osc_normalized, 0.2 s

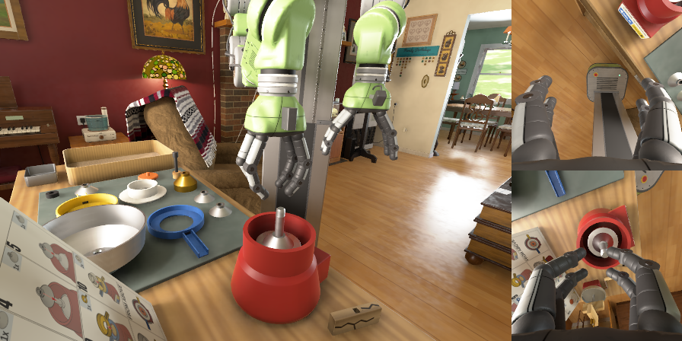R 569 -58 222, 2 1 -100, -48 88 0, 29, tips 18 -23 147, 18 22 147, -18 23 147, -18 -23 146. L 369 124 244, 0 0 -100, 0 -100 0, 126, tips 18 74 147, 18 -74 147, -18 -74 147, -18 74 147. Base. Camera 975 -39 395, -93 -11 -34, -13 99 4

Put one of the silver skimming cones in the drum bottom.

[-0.137, -0.289, 0.000, 0.002, -0.009, -0.201, 0.45, 0.000, -0.006, 0.000, 0.000, 0.009, 0.000, 0.000, 0.006, 0.000, 0.000, -0.006, 0.000, 0.000, 0.000, 0.000, 0.000, 0.000, 0.000, -1.00, 0.000, 0.000, 0.000, 0.000, 0.000, 0.000, 0.000, 0.000, 0.000, 0.000, 0.000, 0.000, 0.000, 0.000, 0.000]
